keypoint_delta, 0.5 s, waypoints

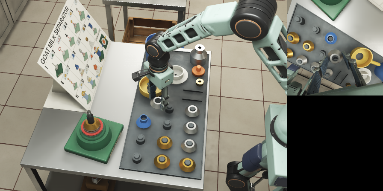R 37 1067 843, 1 100 0, -60 0 80, 55. Base. Camera 2028, -1 78 63, 100 2 0

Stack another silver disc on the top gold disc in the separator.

R355409433497500503503500496 B500500500
